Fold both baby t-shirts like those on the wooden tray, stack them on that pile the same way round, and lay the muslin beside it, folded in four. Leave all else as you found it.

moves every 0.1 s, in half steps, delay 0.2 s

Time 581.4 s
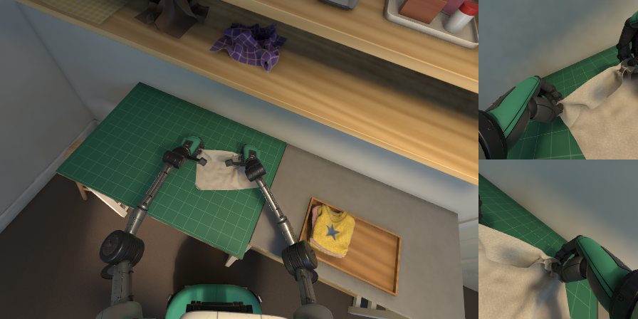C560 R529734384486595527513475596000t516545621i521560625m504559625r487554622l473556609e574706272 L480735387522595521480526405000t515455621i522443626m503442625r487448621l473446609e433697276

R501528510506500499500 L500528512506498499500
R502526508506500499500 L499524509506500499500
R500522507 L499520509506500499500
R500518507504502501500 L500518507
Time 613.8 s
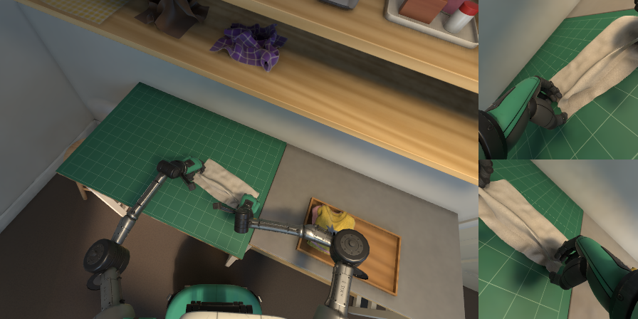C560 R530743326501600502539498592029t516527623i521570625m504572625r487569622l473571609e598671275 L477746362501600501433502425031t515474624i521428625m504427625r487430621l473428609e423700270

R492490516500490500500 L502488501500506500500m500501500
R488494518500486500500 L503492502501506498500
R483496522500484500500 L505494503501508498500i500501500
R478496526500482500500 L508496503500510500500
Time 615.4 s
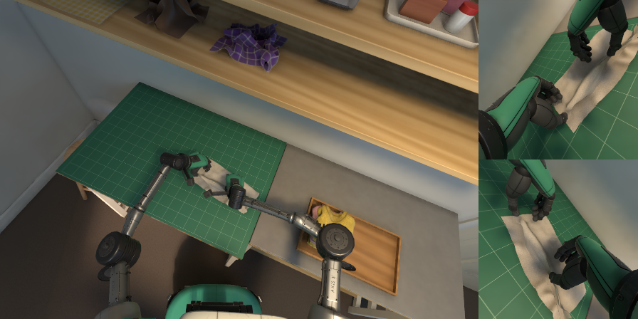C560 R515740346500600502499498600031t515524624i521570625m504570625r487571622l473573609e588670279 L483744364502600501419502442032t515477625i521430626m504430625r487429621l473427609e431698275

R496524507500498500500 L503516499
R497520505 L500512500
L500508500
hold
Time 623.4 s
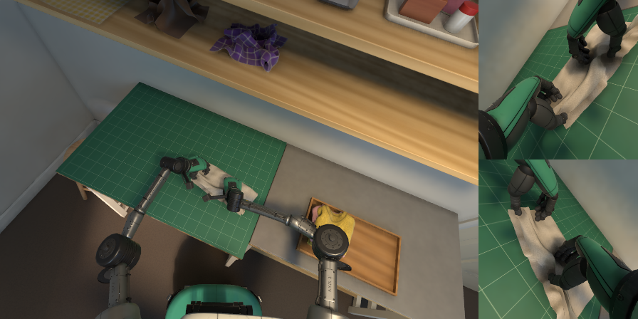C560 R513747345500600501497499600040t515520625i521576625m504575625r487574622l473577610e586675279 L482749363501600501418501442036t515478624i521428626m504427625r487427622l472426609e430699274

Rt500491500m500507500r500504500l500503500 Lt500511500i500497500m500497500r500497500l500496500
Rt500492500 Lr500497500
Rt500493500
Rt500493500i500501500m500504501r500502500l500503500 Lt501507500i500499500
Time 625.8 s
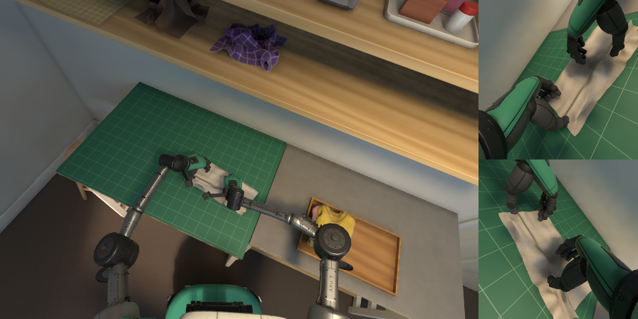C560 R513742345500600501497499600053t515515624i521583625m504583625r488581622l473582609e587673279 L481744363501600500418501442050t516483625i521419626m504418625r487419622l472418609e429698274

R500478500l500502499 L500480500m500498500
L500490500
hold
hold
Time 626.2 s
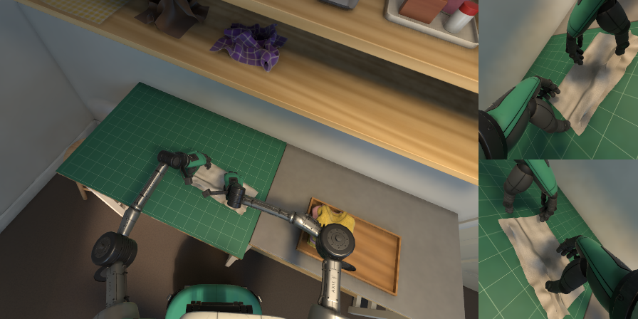C560 R513736345500600501497499600069t515505624i521589625m504589626r488589622l473589609e588670279 L481739363501600500418501442065t514493625i521413626m504413625r487412622l472411609e428696274

R500500500
hold
R500498500
L501498498
R500498500e502498504 Le493506503
R500498500e506506506 L498498499e490514505
R500498500e507516507 Le487524508
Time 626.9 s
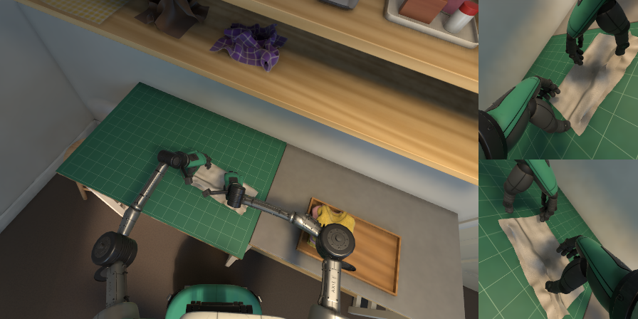C560 R513736345500600500497500600069t515505624i521589625m504589626r488589622l474588609e588670279 L481738363501600500418501442066t514493625i521413626m504413625r487412622l472411609e428696274

Re509518508 L499494502e486524510
Re511522509 L501496498e488530511
Re511524509 Le487532513
Re510526511 Le486532515
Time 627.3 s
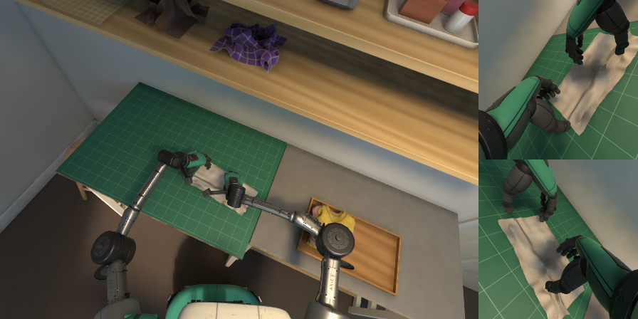C560 R513736345500600500497500600070t515505624i521589625m504589626r488589622l474588609e589673280 L481738363501600500418501442066t514493625i521413626m504413625r487412622l472411609e426700276

Re510530511 Le487534516
Re510530511 L500498500e489534517
Re508530513 Le489534517
R500498500e507528512 L499500497e492534516
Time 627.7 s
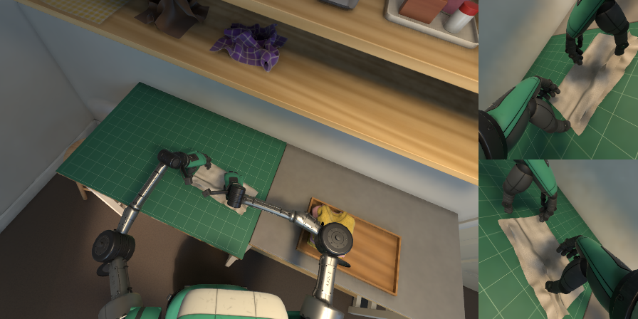C560 R513736345500600501497499600070t515505624i521589625m504589626r488589622l474588609e592679282 L481738363501600501419501442066t514493625i521413626m504413625r487412622l472411609e423707278

Re505526510 Le493530515
R500498500e503520509 L500498500e496522514
R501502498e503518507 L501502498e498518511
R500502500e501512506 Le500512507
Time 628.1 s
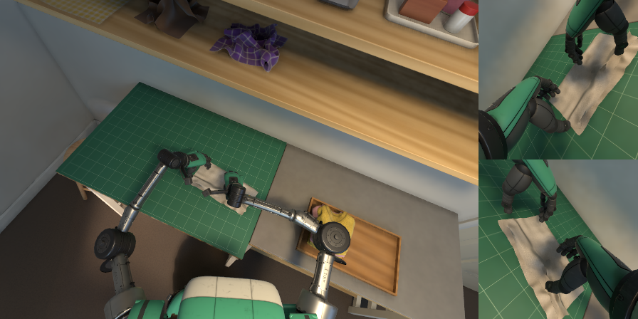C560 R513736345500600501497499600070t515505624i521589625m504589626r488589622l474588609e593685285 L481738363501600501419501442066t514493625i521413626m504413625r487412622l472411609e421714281

hold
hold
hold
hold
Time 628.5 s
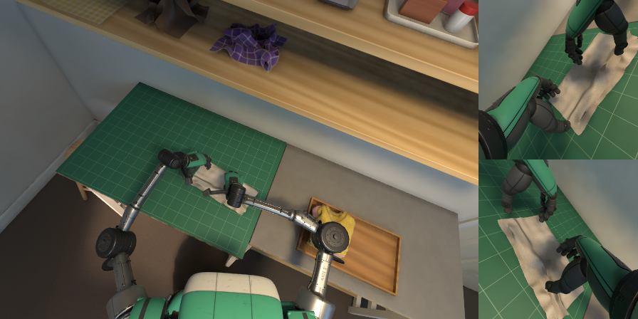C560 R513736345500600500497500600070t515505624i521589625m504589626r488589622l474588609e594687286 L481738363501600501419501442066t514493625i521413626m504413625r487412622l472411609e420717283

hold
R503498502502496501500t500501500i500499500m500499500l499503499 L501498496498496499500t501501500i500499500m500499500r500499500l500499500
R507492504502492501500i500500499m500500499r500499500l499502499 L501494491499492497500
R510488507502490504500i500499500m500499500 L502490489499488497500
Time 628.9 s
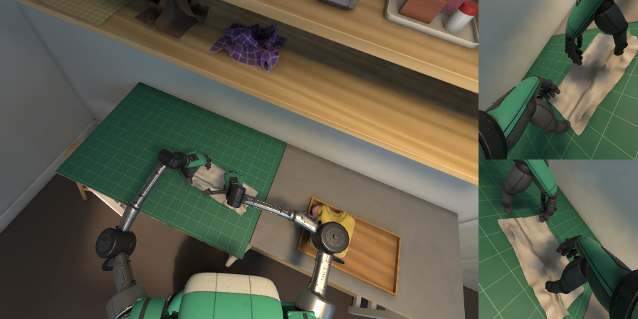C560 R513736345500600501497499600069t515505624i521589625m504589626r488589622l474588609e594687286 L481738363501600500419501442066t514493625i521413626m504413625r487412622l472411609e420717283

R512488508502488504500t500501500 L503488488498488496500m500501500r500501500
R513490509502488504500t500501500i500499500m500499500 L503488488498486496500t500497500i500502500
R511488509502486504500i500499500r500499500l499503499 L503488488498484496500t500500499i500501500l500500499
R511488509502484504500t500506500i500497500m500499499 L504488486499484494500t500497500i500501500m500501500
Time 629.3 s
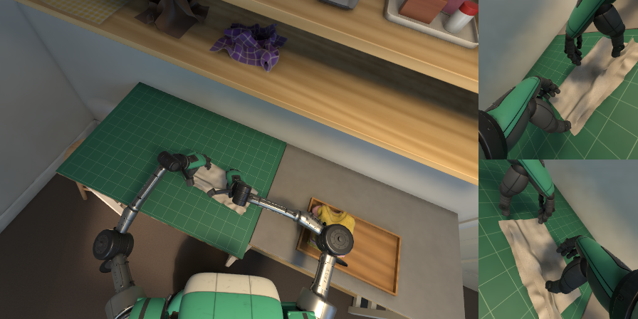C560 R515734346498600502489498599068t515505624i521588625m504588626r488588622l474586610e597687284 L482736361503600500424502435067t515494625i521412626m504412625r487412622l472411609e419717282

R512488510502484504500t500501500i500499500m500499500r500498500l499502499 L504488486499484494500t500491500i500505500m500504500r500501500
R511492512501484506500t500501500i500499500m500499500l499504499 L504490486498482496500t499500500i500501500m500501500l500499499
R510492511501484506500i500499500m500498500l499500500 L507492485498480496500t500501500i500499500r500501500l499498499
R510496511499482504500m500499500 L507496485498480496500t500504500i500498500l499496499
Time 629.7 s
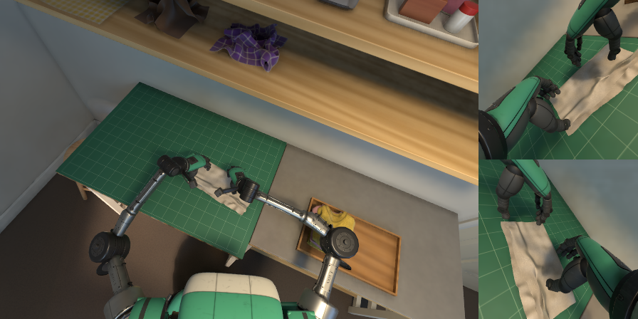C560 R517731349495600503478495597063t515508624i521586625m504587625r488587622l473586610e601688282 L483733358507600500433504426058t515488625i521416626m504415625r487413622l473414610e416718280

R507496512499480504500t500501500r500499500l500500499 L507498485498480496500t500501500m500501500r500501500l499500500
R506500513499480504500m500499500 L508500484497478498500i500501500m500501500
R506500513499480504500m500500501l500501499 L510500485498476499500r500502500l500499499
R506500513498478503500i500499500m500499500 L510500485498476499500t500496500m500501500l500498499
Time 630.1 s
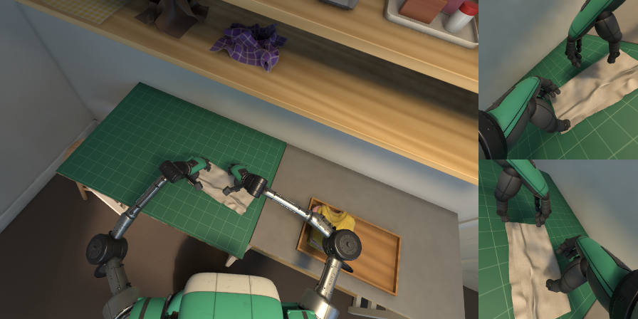C560 R519730351491600502465495593062t515508624i521585625m504586625r488586622l473586610e604690281 L484732355510600499445505417062t515491625i521414626m504415625r487414622l473414610e414718278

R506500513498478503500t500501500r500499500l500499500 L511500483498476496500t500499500i500501500
R504500512498478503500i500499500m500498500 L511500483498476496500t500496500i500502500m500502500l499500500
R503500514498478503500m500500501r500498500 L511500483498476496500t500501500m500501500r500501500l500501500
R503500514498478503500t500505500i500497500m500499500 L513500484499476497500
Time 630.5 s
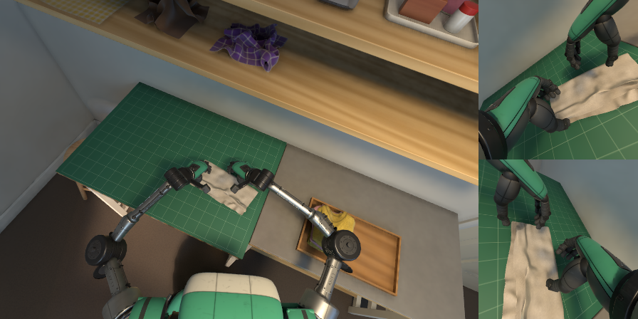C560 R520731354488599499451495587061t515509624i521585625m504585625r488585622l473587609e605693281 L487732352512599500461505408059t515489625i521415626m504416625r487415622l473413609e413719278

R503500514498476503500t500501500i500499500l500499500 L513502484498474499500t500501500r500501500l500501500
R502500511499476502500t500505500i500497500m500498499 L514502485498474499500
R502500511499476502500t499500500i500499500m500499500r499499500e488506507 L514500485499474497500r500501500l500501500
R502500511498476503500m500499500e485506509 L514498485499474497500t500496500i500502500m500502500e509496508
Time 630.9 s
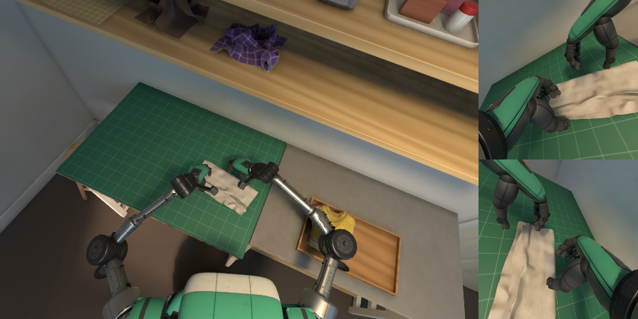C560 R521730357487599496437495577057t515512624i521583625m504584625r488584622l473586609e603696282 L489733349514599502479505402058t515490625i521417626m504417626r487416622l473414609e414720278

R501500510498478503500t500499500m500499500l499499500 L513500487499474497500t500499500r500502500l500501500
R499500509499478502500 L512500489498474499500t500495500i500503500r500501500
R497500508499476502500r500499499l500499500 L515500488498476499500t500500499i500501500r500501500l500501500
R497500505497478501500i500499500m500499500 L514500490501476498500r500501500
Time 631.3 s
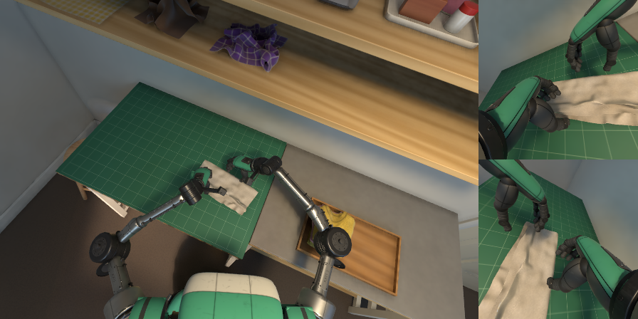C560 R521731359486599492425495565055t515512624i521582625m504582625r487583622l473585609e600697284 L492733346515599505498505400055t515488625i521418626m504418626r487417622l473415609e416719279

R497502505497478501500i500499500m500500501r500499500l500499500 L513504492501476498500t500501500m500501500l500501500
R496504507499478502500t500505500i500497500m500499500 L513504492498476499500
R496506507499480502500t500501500i500499500m500498500r500499500l500499500 L513506492498476499500t500499501r500501500l500501500
R494508506499480502500t500505500i500497500 L513508492500478500500t500499500i500501500m500501500
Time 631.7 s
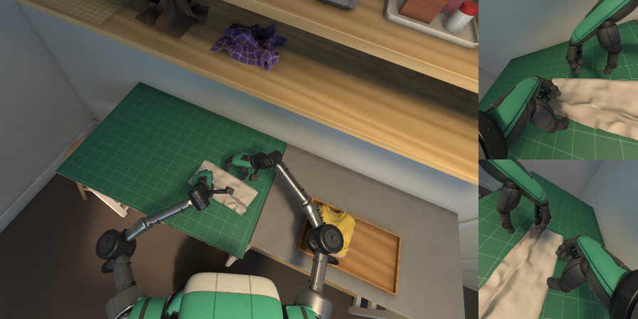C560 R520731361487599489415495552054t515512624i521581625m504582626r487582622l473584609e595699286 L495733344516598508516505401053t515487624i521419626m504419626r487418622l473417609e420720281

R494508506497480501500t500499500i501500500m499500500r500498500l500499500 L511510490500478500500i500500499r500501500l500501500
R494510506498480499500i501500500m500499500 L510508492500478500500t500495500i500503500m500502500r500501500
R492508505500482500500t500499500i500501500l500499500 L512510493500480500500t499500500i500501500m500501500r500502500l500501500
R492508505500484500500i499500500 L510510495500480500500t499500500r500501500
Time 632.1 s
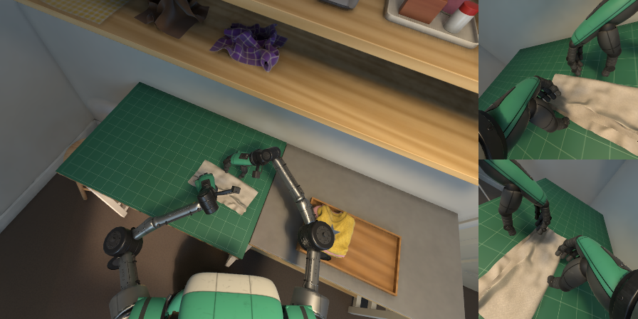C560 R519733362488598485408495538049t515515624i521579625m504580625r487580622l473583609e588700289 L497735343515598510533505406051t515486624i521420625m504420626r487419622l473418609e425721284

R494508506500484500500r500499500l500499500 L509508494501482498500t500501500i500501500m500501500r500501500l500501500
R492510505500484500500t500505500i500497500m500499500 L509508494501482498500
R492510505498486499500t500501500i500498500m500498500l500498500 L509510494500484500500r500501500l500501500
R493508503498486499500t500505500i500497500 L508510495500486500500t500499500
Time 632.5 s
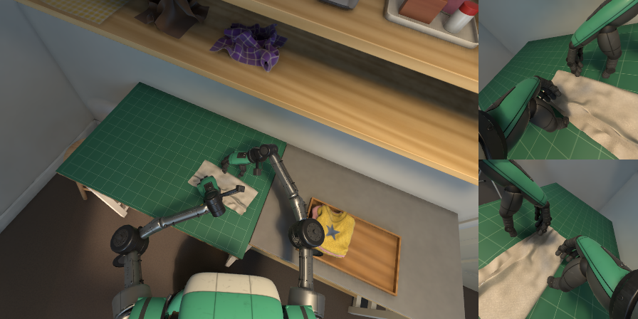C560 R518735363490598484404494527050t515515624i521579625m504579625r487579622l473582609e580700291 L499737342514598513546505411049t515485625i521421625m504421626r487420622l473419609e429722285

R493506503500486500500t500499500i501500500m499500500r500499500 L508508495500486500500r500502500l500501500
R493506503500488500500i501500500m500499500 L507506497500486500500t500495500i500503500m500502500r500501500e515496507
R494506501500490500500i500501500 L507504497500488500500t500499500i500501500m500501500
hold
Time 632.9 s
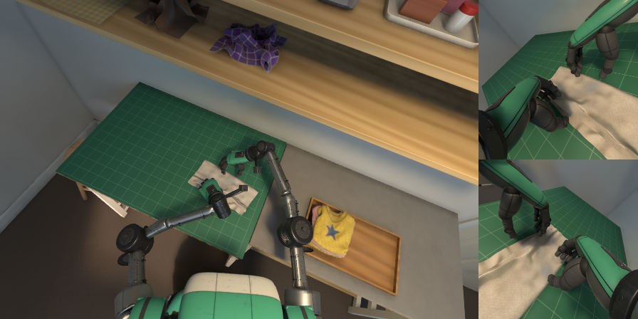C560 R516737364492598483402495517045t515518624i521577625m504578625r487579622l473580609e569699292 L501739341513598514556505417048t515484625i521422625m504422626r487422622l473420609e433724286

L501500498
hold
hold
R498504499 L500504500
R498510499 L501510503
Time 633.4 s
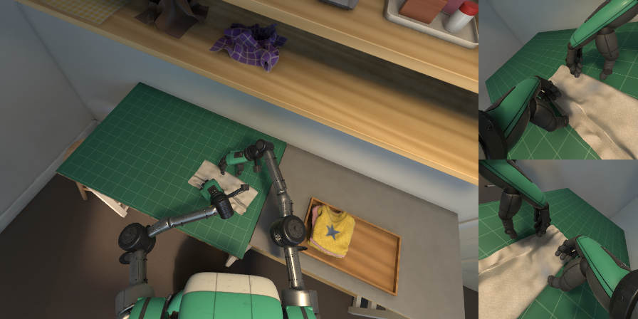C560 R516737364492598482401495513046t515516624i521578625m504577625r487578622l473580609e563698292 L502739340513598515559505419046t515483625i521423625m504423626r487422622l473420609e435723287

R499514497 L504516505
R499516497 L504518505
R499518497498502499500 L504518505
R498520496 L503518507
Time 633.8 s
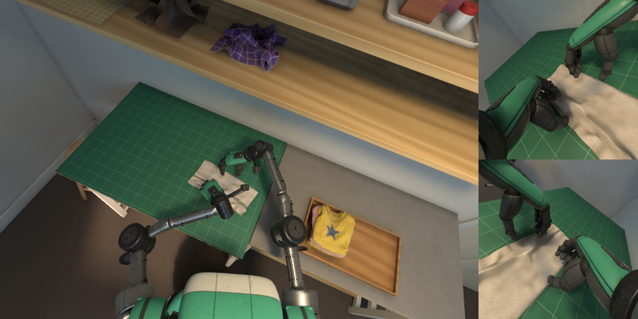C560 R515739364492598482401495513046t515516624i521578625m504577625r487578622l473580609e564699292 L502741341513598515559505419046t515483625i521423625m504423626r487422622l473420609e435724287

R498518496 L503518507
R499518497 L504518505
R499514497 L504514505500498500500
R499512497500502500500 L503510502
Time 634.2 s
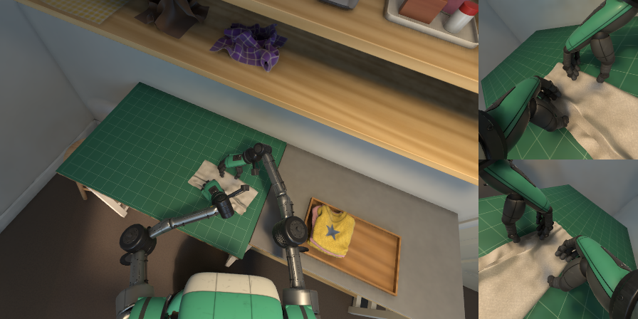C560 R515743363493598482401495514046t515516624i521578625m504577625r487578622l473580609e566702292 L503745342512598515559505419046t515483625i521423625m504423626r487422622l473420609e436725286

L502506501
R500502500
hold
hold
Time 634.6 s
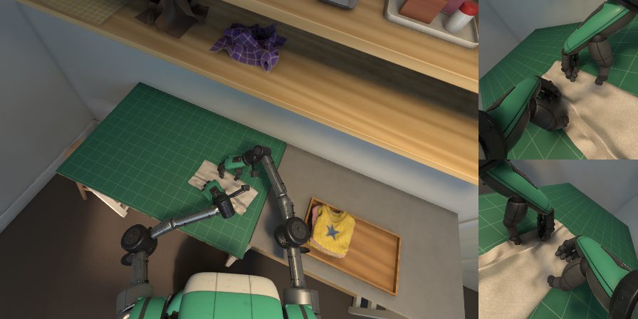C560 R515746363493598482401495515046t515516624i521578625m504577625r487578622l473580609e568704292 L503748343512598515559505420046t515483625i521423625m504423626r487422622l473420609e436726286

hold
R499502497 L502502501
R499506497 L502504501
R501508498 L500506500
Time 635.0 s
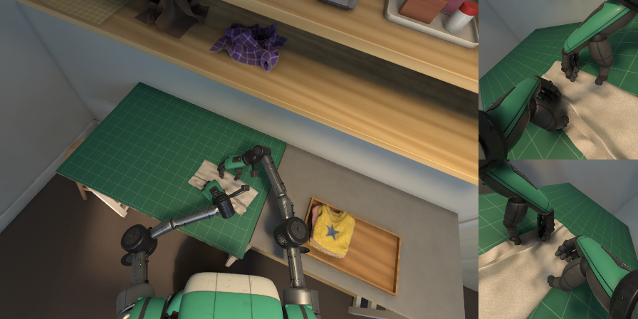C560 R515746363493598482401495515046t515516624i521578625m504577625r487578622l473580609e567703292 L503748343512598515559505420046t515483625i521423625m504423626r487422622l473420609e436726286

R501508498 L500506500
R501510498m500501500
R500510500 L502508501
hold
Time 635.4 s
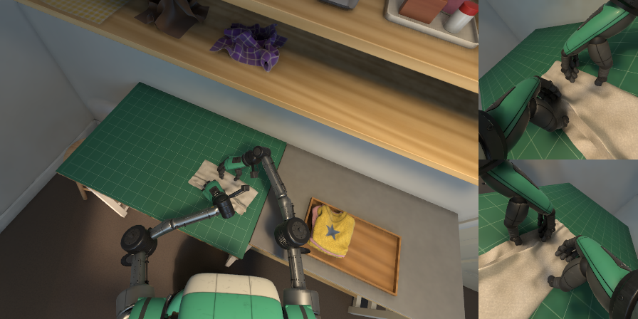C560 R515746362492598482401495515046t514516624i521578625m504577625r487578622l473580609e568704292 L503748343513598515559505420046t515483624i521423625m504423625r487422622l473420609e436727286

L500508500500500500500
Rm500501501 Lt501501500
hold
Lm499500500
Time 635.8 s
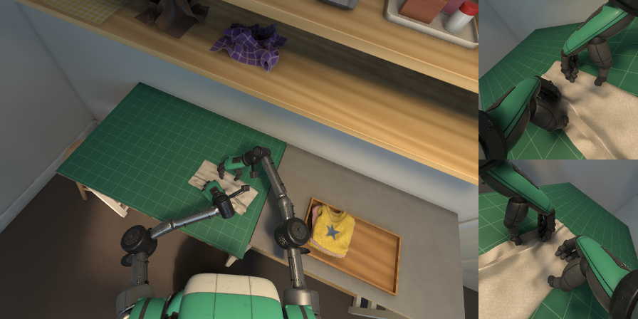C560 R515747362493598482401495515046t515516624i521578625m504577625r487578622l473580609e568704292 L503748343513598515559505420046t515483624i521423625m504422625r487422622l473420609e436727286

Rt501501500r501500500
Lt501502500
hold
Rt501502500i500498500m500499500r500498500l500498500 L502506501t500501500r500503500l500502500
R500508500t501508500i500496500r499494500l500494500 Lt500494500i500504500m500502500r500506500l500506500
Rt501516498i500492499m500496500 Lt501486498i500508499m500504499r500506500
Rt502526495i500488498m500493499r500495500l500496500 L500508500t502477496i500512498m501506499l500504500
R503508499499500502500t502524493i500488497m500491498r500495500l500496500 L500506500502500501500t502476493i500513497m501508498r500505500l500504500
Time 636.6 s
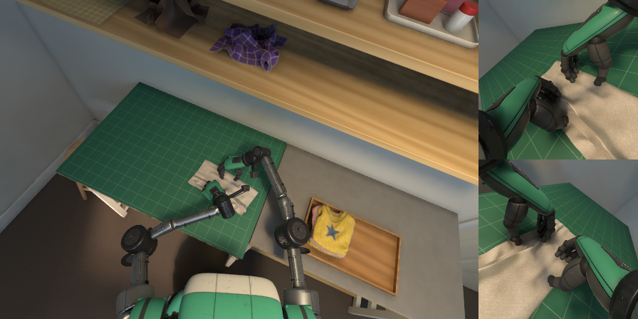C560 R515747362493598482401495515042t515518624i521575625m504576625r488575622l473576609e568704292 L504748343513598515559505420043t515482624i521425625m504423625r487425622l473424609e436727286

Rt501514496i500491498m500492499r500493500l500494500 Lt501485496i500509498m500507499r500506500l500505500
R504508501t500502500i500496500r500496500l500494500 Lt500497500i500504500m500505500r500508500l500506500
Rt499494503i500501501m500499501r500495500l500497500 L500508500t499506503i500499501r500507500l500506500
R503510499498500499500t498487504i500505502m500502501r500498500l500501500 L500508500t499507503r500506500
